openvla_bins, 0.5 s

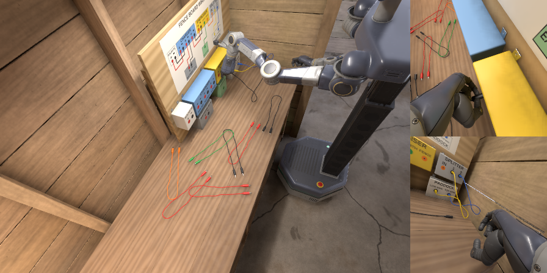R 589 -451 1396, -29 27 92, -44 -89 12, 11, tips 17 29 106, 18 65 108, 6 43 74, -10 40 66, -21 39 60. L 118 -411 1330, -2 3 100, 25 -97 3, 0, tips 15 -40 105, 18 -60 109, 6 -45 63, -11 -43 56, -22 -42 51. Base. Camera 1047, -16 -57 -81

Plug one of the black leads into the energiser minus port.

128 128 129 128 128 128 28 128 128 128 128 128 128 128 128 128 128 128 128 128 128 128 134 135 127 128 128 128 0 128 128 128 128 128 128 128 128 128 128 128 128 128 128 128 128 128 128
